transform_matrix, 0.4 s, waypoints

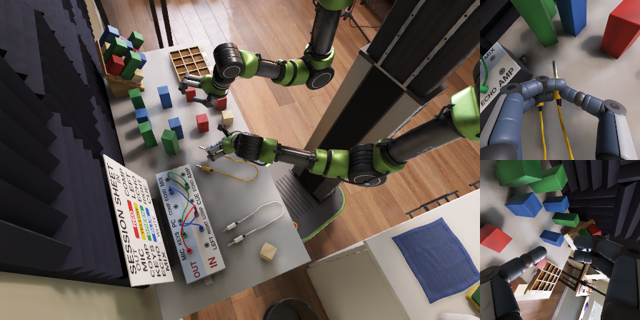R 403 -395 980, 52 -60 -61, 42 -44 79, 36, tips 0 -27 129, 12 26 131, -12 26 131. L 419 -245 829, 51 -50 -70, -85 -39 -34, 0, tips 0 7 128, 12 -1 127, -12 -14 132. Base. Camera 679 177 1747, -32 -32 -89, -80 60 7
right matrix: 0.744 0.418 0.521 0.403 0.667 -0.442 -0.600 -0.395 -0.021 0.794 -0.608 0.980; gripper: 0.036; thumb: 0.000 -0.027 0.129; index: 0.012 0.026 0.131; middle: -0.012 0.026 0.131
left matrix: 0.101 -0.852 0.514 0.419 -0.770 -0.394 -0.502 -0.245 0.630 -0.345 -0.696 0.829; gripper: 0.000; thumb: 0.000 0.007 0.128; index: 0.012 -0.001 0.127; middle: -0.012 -0.014 0.132
base: 0.000 0.000 0.000

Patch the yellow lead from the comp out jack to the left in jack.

right matrix: 0.517 0.624 0.586 0.418 0.827 -0.188 -0.529 -0.392 -0.220 0.758 -0.614 0.964
left matrix: 0.092 -0.832 0.546 0.457 -0.716 -0.436 -0.545 -0.228 0.692 -0.341 -0.636 0.894; thumb: 0.000 0.002 0.125; index: 0.012 0.000 0.127; middle: -0.012 0.000 0.124
